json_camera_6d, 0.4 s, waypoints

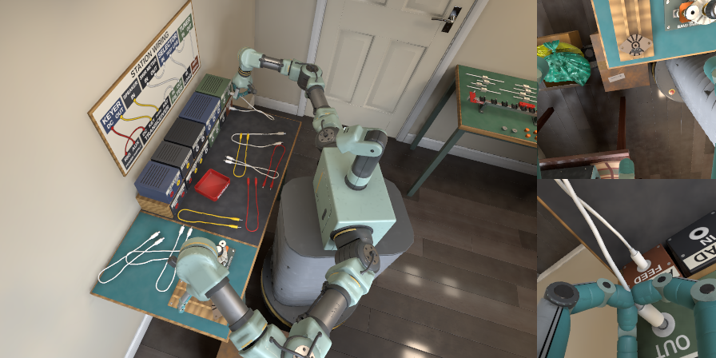R -147 -407 1568, -25 49 84, -96 0 -28, 0, tips 0 0 131, 10 8 131, -8 6 131. L -157 300 850, -5 56 83, -6 -83 55, 142, tips 0 82 147, 71 -41 147, -71 -41 147. Base. Camera 1190, 5 -56 -83
{"right": {"position": [-0.147, -0.407, 1.568], "rotation": [0.134, 0.871, -0.473, -0.960, -0.004, -0.281], "gripper": 0.000, "thumb": [0.000, 0.000, 0.131], "index": [0.010, 0.008, 0.131], "middle": [-0.008, 0.006, 0.131]}, "left": {"position": [-0.157, 0.300, 0.850], "rotation": [-0.997, 0.020, -0.075, -0.058, -0.830, 0.555], "gripper": 0.142, "thumb": [0.000, 0.082, 0.147], "index": [0.071, -0.041, 0.147], "middle": [-0.071, -0.041, 0.147]}, "base": [0.000, 0.000, 0.000]}

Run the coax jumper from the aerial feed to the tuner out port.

{"right": {"position": [-0.153, -0.408, 1.560], "rotation": [0.129, 0.895, -0.426, -0.930, -0.040, -0.366], "gripper": 0.009, "thumb": [0.000, 0.015, 0.118], "index": [-0.009, -0.005, 0.113], "middle": [0.010, -0.006, 0.114]}, "left": {"position": [-0.158, 0.300, 0.850], "rotation": [-0.997, 0.020, -0.075, -0.058, -0.830, 0.555], "gripper": 0.142, "thumb": [0.000, 0.082, 0.147], "index": [0.071, -0.041, 0.147], "middle": [-0.071, -0.041, 0.147]}, "base": [0.000, 0.000, 0.000]}
